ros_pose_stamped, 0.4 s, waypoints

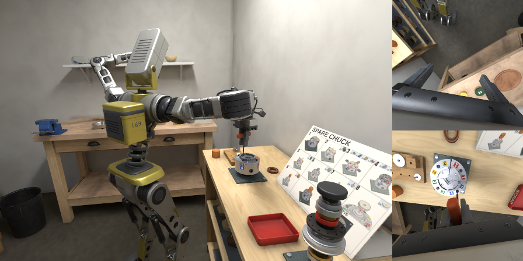R 263 -415 184, -4 1 -100, -39 -92 1, 15. L 331 316 410, 0 0 -100, 0 100 0, 110. Base. Camera -552 -799 509, 74 60 -28, 62 -78 -3
right_pose: {position: {x: 0.2633, y: -0.4153, z: 0.1844}, orientation: {x: -0.980, y: 0.199, z: 0.019, w: 0.000}}
right_gripper: {position: 0.0150}
left_pose: {position: {x: 0.3313, y: 0.3158, z: 0.4104}, orientation: {x: 0.001, y: -1.000, z: 0.000, w: 0.000}}
left_gripper: {position: 0.1100}
base: {forward: 0.0000, left: 0.0000, turn_left: 0.000}

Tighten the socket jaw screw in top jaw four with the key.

right_pose: {position: {x: 0.2639, y: -0.4159, z: 0.1620}, orientation: {x: -0.954, y: 0.300, z: 0.019, w: 0.004}}
right_gripper: {position: 0.0000}
left_pose: {position: {x: 0.3313, y: 0.3157, z: 0.4104}, orientation: {x: 0.001, y: -1.000, z: 0.000, w: 0.000}}
